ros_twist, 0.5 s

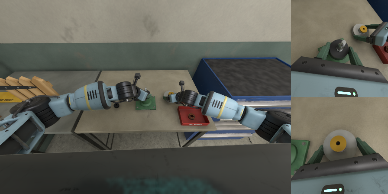R 580 -208 20, 68 18 -71, 25 -97 0, 98. L 537 -18 107, 56 -45 -69, -62 -78 0, 57. Base. Head -2 50. Camera 126 -3 560, 64 -2 -77, -4 -100 0

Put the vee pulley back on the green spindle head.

right_twist: {linear: {x: 0.000, y: 0.000, z: 0.000}, angular: {x: 0.00, y: 0.00, z: 0.00}}
right_gripper: {position: 0.088}
left_twist: {linear: {x: -0.005, y: 0.003, z: 0.017}, angular: {x: 0.00, y: -0.01, z: 0.00}}
left_gripper: {position: 0.076}
cmd_vel: {linear: {x: 0.000, y: 0.000}, angular: {z: 0.000}}
head: {pan: 0.00, tilt: 0.00}
